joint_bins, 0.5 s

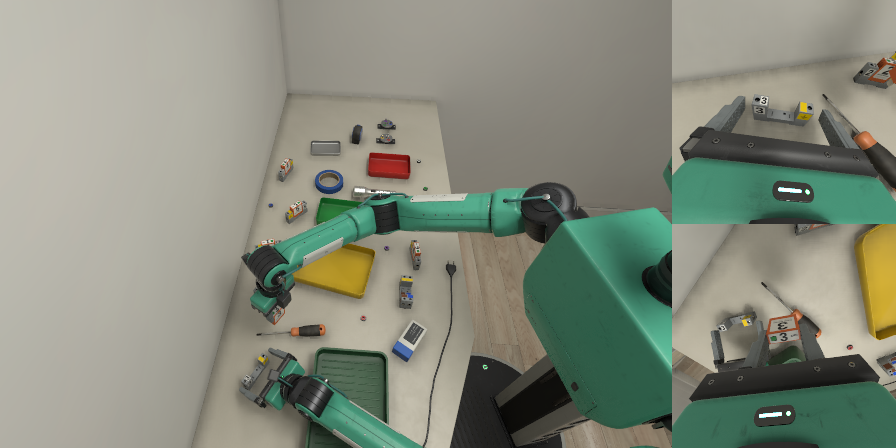R joints 60 32 -49 76 -121 104 76, 706 -277 163, 2 1 -100, -72 -70 -2, 45. L joints 45 -5 -50 54 -150 29 0, 776 -168 50, 64 -59 -49, -68 -74 1, 110. Torso joints 689. Base. Camera 651 195 1084, -13 -62 -78, -98 19 1

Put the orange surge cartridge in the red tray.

104 189 135 180 156 122 148 81 116 157 133 209 113 184 155 255 128 128 128 128
